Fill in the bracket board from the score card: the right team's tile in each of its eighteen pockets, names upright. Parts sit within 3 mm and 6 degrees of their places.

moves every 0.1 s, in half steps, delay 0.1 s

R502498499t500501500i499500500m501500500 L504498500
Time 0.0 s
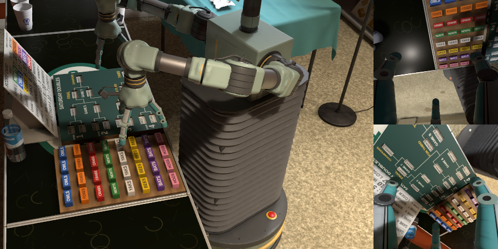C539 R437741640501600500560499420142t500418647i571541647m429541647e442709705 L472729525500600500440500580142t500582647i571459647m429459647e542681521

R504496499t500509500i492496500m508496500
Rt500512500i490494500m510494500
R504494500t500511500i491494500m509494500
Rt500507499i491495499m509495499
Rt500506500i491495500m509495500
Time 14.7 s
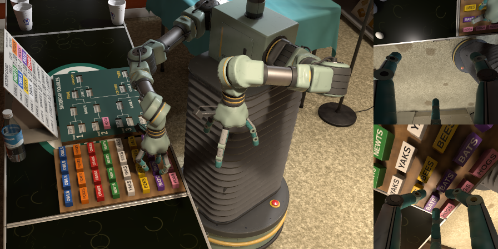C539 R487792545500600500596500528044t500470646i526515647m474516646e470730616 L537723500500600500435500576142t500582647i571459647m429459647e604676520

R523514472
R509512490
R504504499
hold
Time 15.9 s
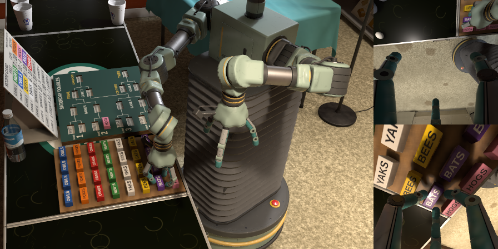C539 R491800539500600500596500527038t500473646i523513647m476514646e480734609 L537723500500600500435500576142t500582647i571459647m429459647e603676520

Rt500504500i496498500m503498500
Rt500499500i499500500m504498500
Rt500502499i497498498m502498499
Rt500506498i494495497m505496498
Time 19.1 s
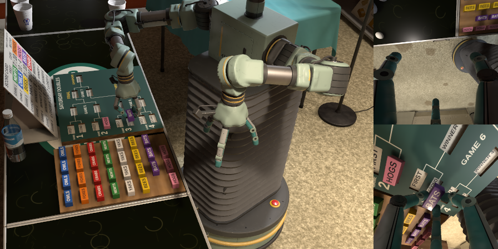C539 R458794621512599497595490528026t500475647i515511645m484511645e439734692 L537722500500600500435500576142t500582647i571459647m429459647e604677520

hold
hold
hold
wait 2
R502498499
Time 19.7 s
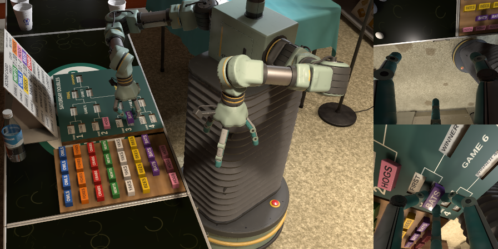C539 R457796622513599497595489528026t500475647i515511645m484511645e439735694 L537723500500600500435500576142t500582647i571459647m429459647e603677520

hold
R502498499
hold
hold
R501502502494500500500
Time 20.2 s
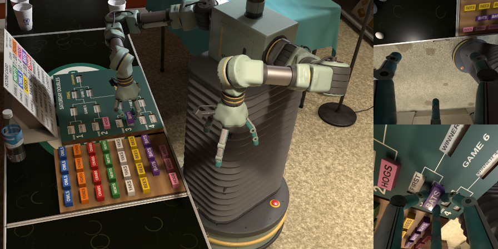C539 R457796622513599497595489528026t500475647i515511645m484511645e439735693 L537723500500600500435500576142t500582647i571459647m429459647e603677520

R501504502491500499500
R501506502491500499500
R503504501
R499504503
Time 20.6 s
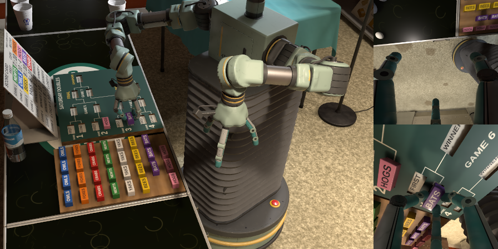C539 R457797622513599492595490528026t500475647i515511645m484511645e440737696 L537722500500600500435500576142t500582647i571459647m429459647e603677520

R495502504501500502500
R497502503503500507500
R503504503503500514500t500505498i498497499m501498499
R508508499503500520500t500502500i500499500m500499500
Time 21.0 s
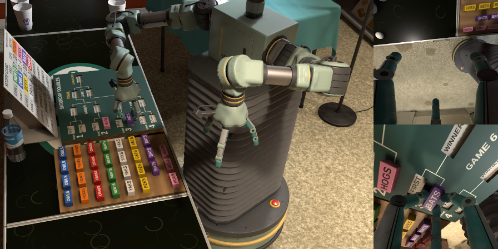C539 R457798622511599493596492528026t500475647i514511645m484511645e440737696 L537723500500600500435500576142t500582647i571459647m429459647e603677520

R510508498502500523500t500499500i501500500m499500500
R508506499502500516500t500498500i502501500m498501500
Rt500497499i504501500m497502500
Rt500496499i505502500m496502500
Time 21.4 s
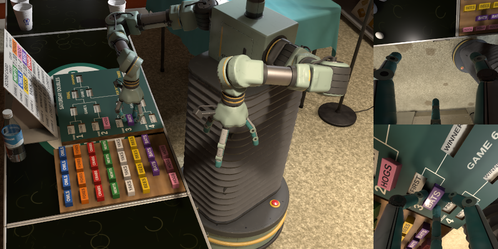C539 R458800621499600495596503528029t500473647i515512645m483512645e440737693 L537723500500600500435500576142t500582647i571459647m429459647e603677520

Rt500496500i508503501m494502501
Rt500498500i507502501m494502501
R502494499i506501501m495501501
R502476499501500502500
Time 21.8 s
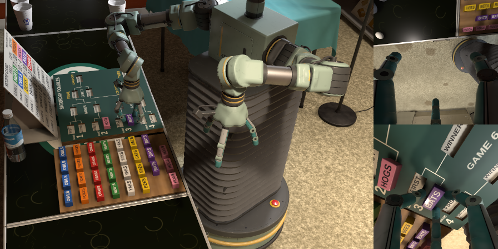C539 R458800622499600495596503528041t500469646i523515646m477515646e440737692 L537723500500600500435500576142t500582647i571459647m429459647e603677520

R503458492
R508452459502500499500m499501500
R516464419
R519478388504500499500
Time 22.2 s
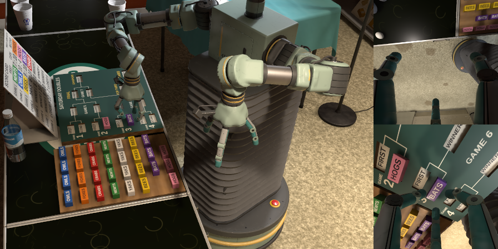C539 R459793615499600496596502528044t500469646i526515646m474515646e438733684 L537722500500600500435500576142t500582647i571459647m429459647e603677520

R522490378
R521498387504500500500
R519502405504500499500
R512510437
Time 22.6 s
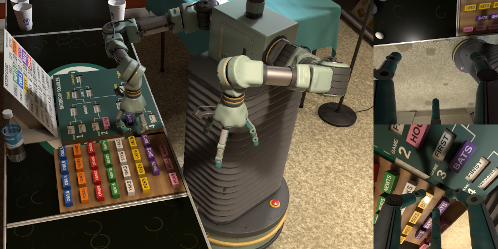C539 R462792596499600499596501528044t500469646i526515646m474516646e440733666 L537723500500600500435500576142t500582647i571459647m429459647e603677520

R508516465502502499500
R503514486
R500506496
hold
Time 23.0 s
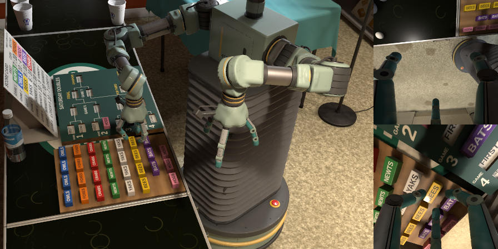C539 R464795589500600500596500527044t500469646i526515646m474516646e443734656 L537723500500600500435500576142t500582647i571459647m429459647e604677520

hold
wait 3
R500498504
hold
hold
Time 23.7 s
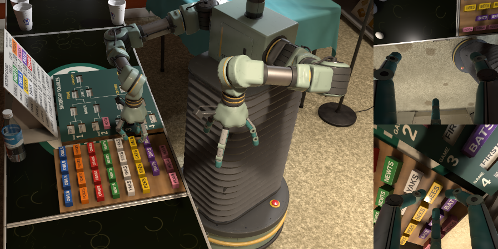C539 R464795589500600500596500527044t500469646i526515646m474516646e443734656 L537723500500600500435500576142t500582647i571459647m429459647e604677520

hold
R499514503
R498528501t500504500i498498500m503498500
R499532503i497498500
R501524502t500504500m503498500
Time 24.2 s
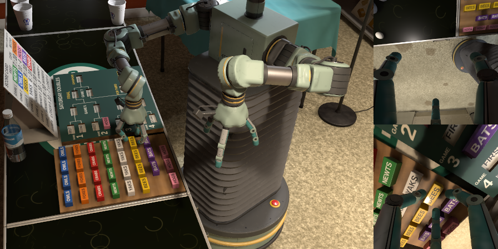C539 R463797589500600500596500527043t500470646i525515646m475515646e443736657 L537723500500600500435500576142t500582647i571459647m429459647e604677520

R501512502t500504500i497498500m503498500
Rt500504500i497498500m503498500
Rt500499500i497498500m503498500
Rt500501500i499500500m501499500
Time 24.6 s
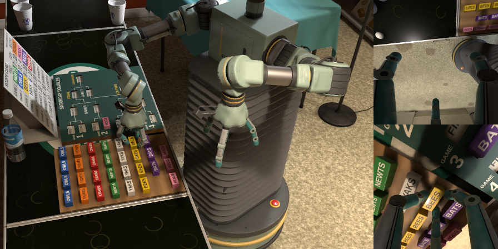C539 R463801589500600500596500527035t500475647i522513646m478513646e444738657 L537723500500600500435500576142t500582647i571459647m429459647e604677520

Rt500505498i496498498m504497498
R501496502t500508497i495496497m505496497
R501480502t500506498i495496498m506496498
R498460507t500506498i495496498m505496498
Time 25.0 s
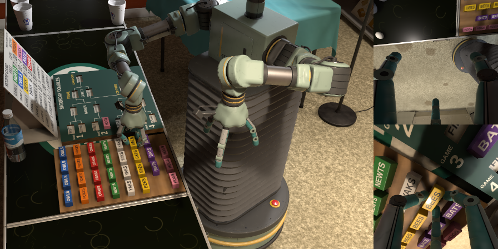C539 R463801589500600500596500527030t500476646i519512645m481512645e444738657 L537723500500600500435500576142t500582647i571459647m429459647e604677520

R488442526499500498500i497497499m503496499
R476440550499500496500t500507498m501496499
R459456578497500493500i500496500
R450478594498500490500
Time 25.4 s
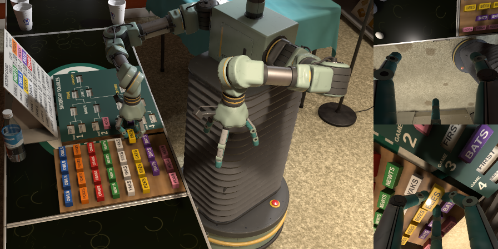C539 R461791594501600499596499527027t500476646i516512645m484512645e440732665 L537723500500600500435500576142t500582647i571459647m429459647e604677520

R445494602498500490500
R448500599498500490500
R456510585498500490500i499495499m500495500
R466520567499500492500
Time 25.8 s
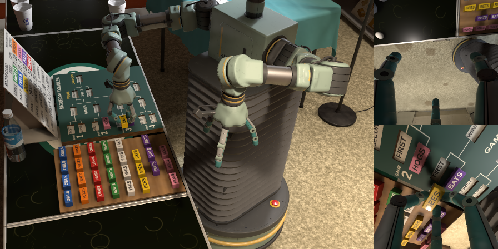C539 R452790610507600498596494528027t500476647i517512645m484512645e438731681 L537722500500600500435500576142t500582647i571459647m429459647e604677520

R478526543497500493500
R489528521498498494500i498497498m502497498
R497518508
hold
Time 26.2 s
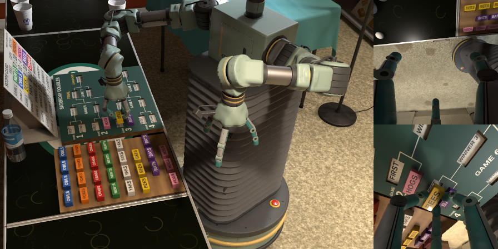C539 R447795619512599496596490528027t500476647i516511645m484511645e439733691 L537722500500600500435500576142t500582647i571459647m429459647e604677520

hold
hold
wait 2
R502496499
Ri499496499
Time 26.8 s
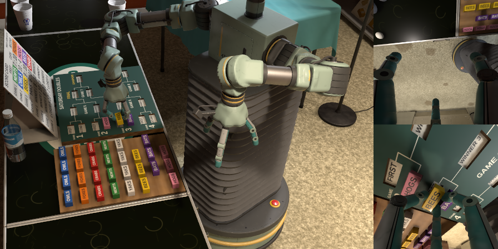C539 R447796619512599497595489528026t500476647i516512644m484512645e439734691 L537723500500600500435500576142t500582647i571459647m429459647e603677520

hold
R503498501
hold
hold
R503504501499500503500
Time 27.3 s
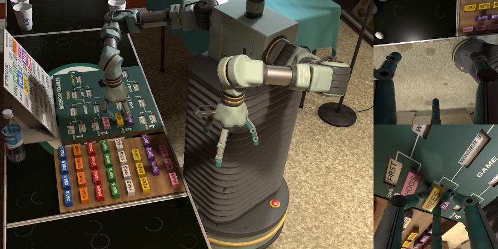C539 R447796619512599497595489528026t500476647i516512644m484512645e439734691 L537723500500600500435500576142t500582647i571459647m429459647e603677520

R503508501498500505500
R503508501
R501506502500500504500
R497502503
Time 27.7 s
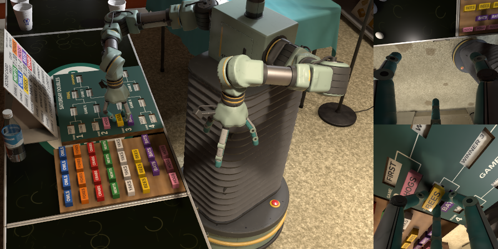C539 R447797618510599496595492529026t500476647i516512644m484512645e439735692 L537723500500600500435500576142t500582647i571459647m429459647e603677520

R496502506
R497502503503500503500
R501504502505500507500t500506498i499497499
R504506499506500510500t500504498i501498500m499498500
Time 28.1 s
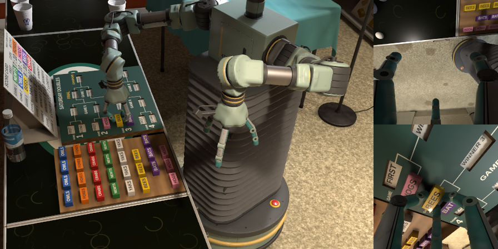C539 R447798619508600497596493528026t500476647i516512644m484512645e439735692 L537723500500600500435500576142t500582647i571459647m429459647e603677520

R506506498508500510500t500499499i506501501m494501501
R504504499505500509500t500495500i509502502m491503502
Ri509502502m491502502
R503498501501500502500m494502501
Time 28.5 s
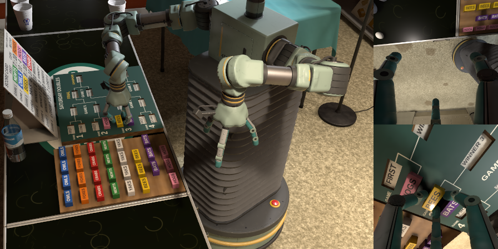C539 R447800619502600501596497528037t500473646i522513646m478514646e439734688 L537723500500600500435500576142t500582647i571459647m429459647e603677520

Rm498501500
Ri500501500
hold
hold
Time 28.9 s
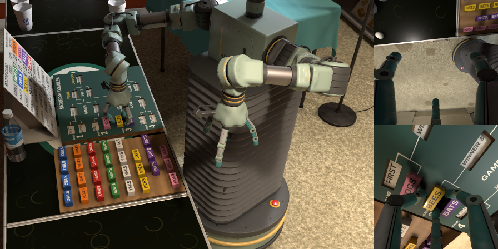C539 R447800619502600501596498528043t500471647i525515646m475515646e439734688 L537723500500600500435500576142t500582647i571459647m429459647e603677520

hold
R501500504
hold
hold
hold
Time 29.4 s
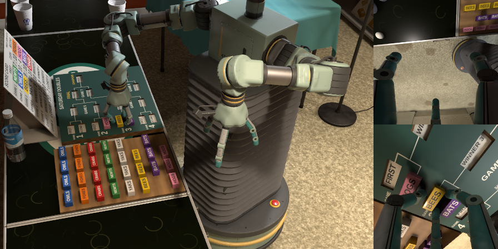C539 R447800619502600501596498528042t500471647i525515646m475515646e439734688 L537723500500600500435500576142t500582647i571459647m429459647e603677520

R502476499t500499500i501500500m499501500
R497456493
R481450460t500499500
R461464425
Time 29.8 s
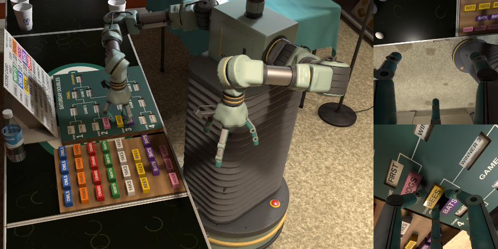C539 R447797618502600501596498528044t500470647i526515646m474515646e438733688 L537723500500600500435500576142t500582647i571459647m429459647e603677520

R448480398
R442490387499502503500
R441496385
R443496389
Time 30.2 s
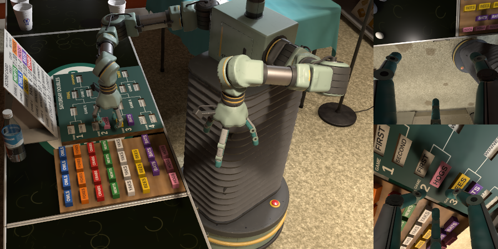C539 R439792602503600501596497528045t500470647i526515647m474515646e439729672 L537723500500600500435500576142t500582647i571459647m429459647e603677520

R449498400497502503500
R457500416
R470512443
R483516468500500504500
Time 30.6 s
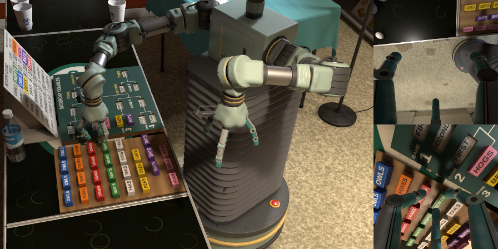C539 R429792583502600501596498527045t500470647i526515647m474515646e444728652 L537723500500600500435500576142t500582647i571459647m429459647e604677520

R493514488
R497506499499500503500
hold
R501498504
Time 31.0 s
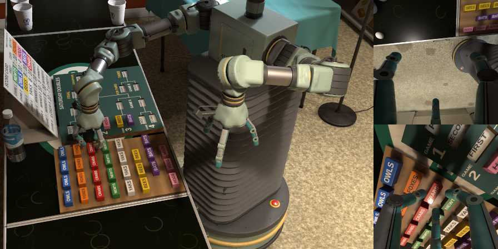C539 R427795578500600501596500527045t500470647i526515647m474515646e446729646 L537723500500600500435500576142t500582647i571459647m429459647e604677520

hold
R501500502
R501514502
R503528501500498500500t500504500i497498500m503498500
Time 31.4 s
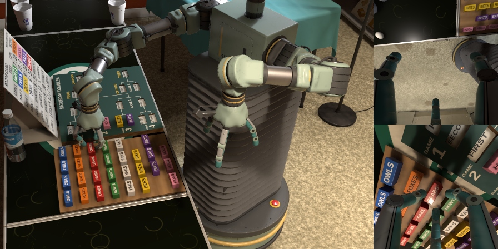C539 R427795578500600500596500527045t500470647i526515647m474515646e446729646 L537723500500600500435500576142t500582647i571459647m429459647e604677520

R503532501t500505500i496498500m504498500
R501524502t500505500i496498500m504498500
R501512502t500505500i496498500m504498500
Rt500504500i496497500m504498500
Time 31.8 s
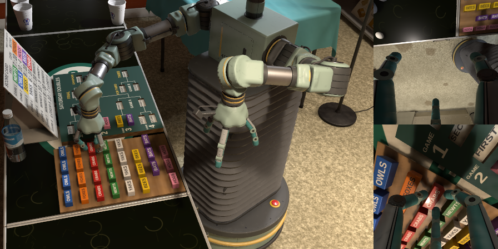C539 R427800578500600500596500527037t500474647i523513647m477514646e447732645 L537723500500600500435500576142t500582647i571459647m429459647e604677520

Rt500501500i500499500m501499500
Rt500504498i496497498m503497498
Rt500507497i493495497m506495497
R501494504
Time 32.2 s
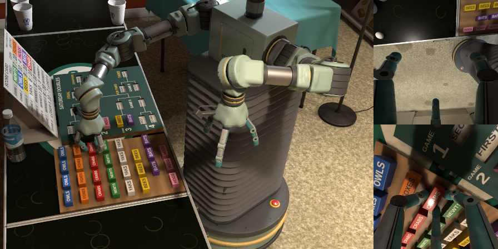C539 R427801578500600500596500527033t500475647i521513647m480513646e447733645 L537723500500600500435500576142t500582647i571459647m429459647e604677520

R501476504t500508497i496495498
R505456507m501496499
R522440524497500499500t500507497i500495499m500495499e482480531
R548440546
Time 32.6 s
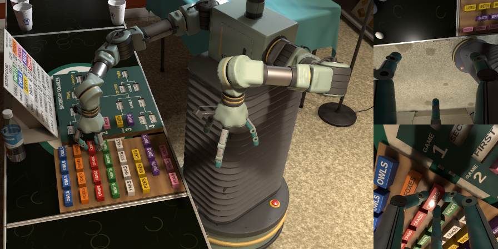C539 R427798578500600500596500527027t500476647i516512645m483512645e447731646 L537723500500600500435500576142t500582647i571459647m429459647e604677520

R569458568499500496500
R585478581498500494500
R589494588500500494500
R593500591499500492500
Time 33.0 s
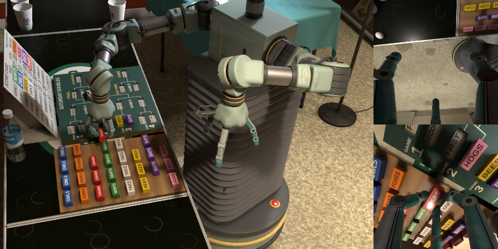C539 R438790588501600499596499528027t500476646i516511645m483511645e441729660 L537722500500600500435500576142t500582647i571459647m429459647e604677520

R594500588499500492500i501495500m499495500
R594500588499500492500
R594498588499500492500
R594500588499500492500t500507498i497497498m504497498
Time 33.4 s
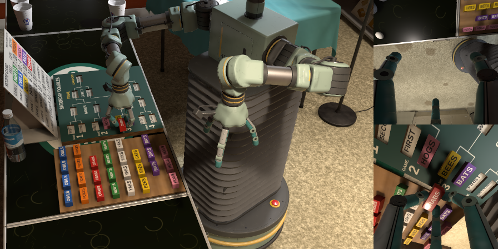C539 R454790604504600498596496528028t500476646i517511646m482511645e439732675 L537723500500600500435500576142t500582647i571459647m429459647e604677520

R592500589499500492500
R589502586
R578508575500500494500i498496498m501496499
R563518559500500494500
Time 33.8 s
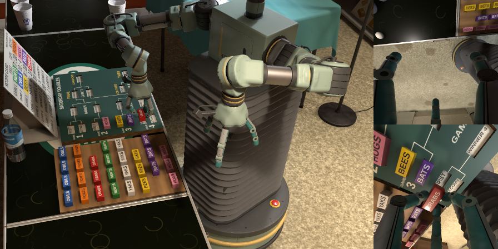C539 R471790620508600497596493528026t500476647i516512645m485512645e439735687 L537723500500600500435500576142t500582647i571459647m429459647e603677520

R540528538500500494500
R520530520500500494500
R507520508i499495499
hold
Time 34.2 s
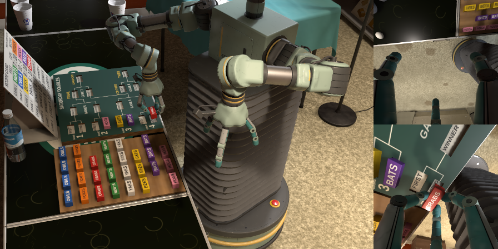C539 R480795628511599496596490528026t500476647i515512645m484511645e440740692 L537723500500600500435500576142t500582647i571459647m429459647e603677520

hold
hold
R501504502497500503500
R501510502495500504500
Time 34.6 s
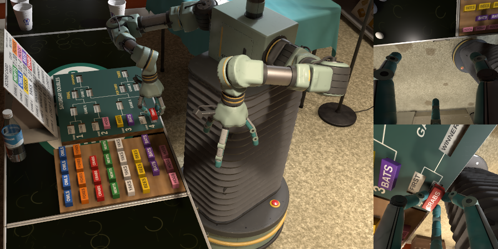C539 R480796628512599496596490528026t500476647i516512645m484511645e441741693 L537723500500600500435500576142t500582647i571459647m429459647e603677520

R501512502t500508497i500495499m499495499
R500508500499500503500
R497502503
R495500504
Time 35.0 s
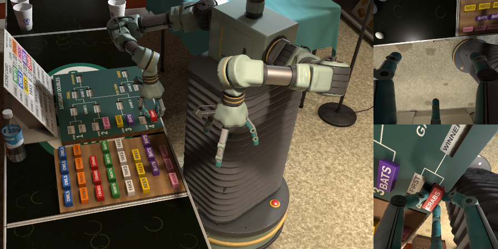C539 R480798628510599495596491528026t500476647i516511645m484511644e441742694 L537723500500600500435500576142t500582647i571459647m429459647e603677520

R498502505500500506500
R503506501501500515500t500506498i500496500m500497500
R508508499504500522500t500502499i500499500m500499500
R508510499505500524500t500499500i501500500m499500500
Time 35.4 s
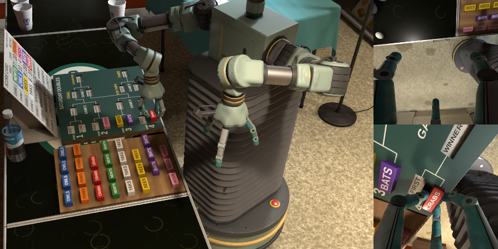C539 R479799628505600495596497528027t500476647i516512645m484512645e441742693 L537722500500600500435500576142t500582647i571459647m429459647e603677520

R506506500t500498500i502501500m498500500
R504502500501500508500t500497500i503501500m496501500
Rt500496500i505502500m496502500
R501498502t500495500i509503501m493503501
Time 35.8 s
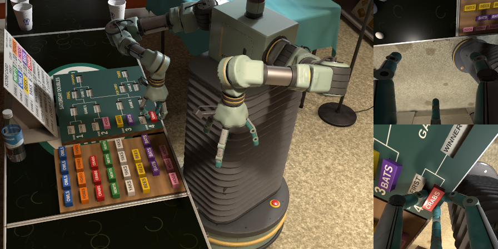C539 R480800628496600497596505528031t500473647i517512644m481513645e440742686 L537723500500600500435500576142t500582647i571459647m429459647e603677520

Ri511504502
R501496502t500499500i511504503m494502502
R501480502i510503503
R499462496m498500501
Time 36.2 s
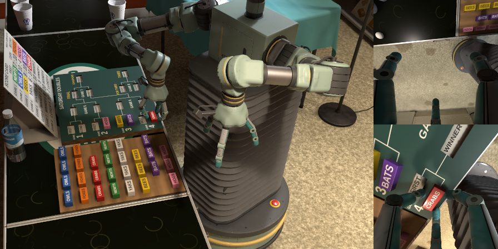C539 R480799628496600497596505528046t500469647i528516647m474515646e440741686 L537723500500600500435500576142t500582647i571459647m429459647e603677520

R480454471500500500500i502501501
R461460442i497499499
R442474415502500499500i496499499
R435488403501500497500i497499499
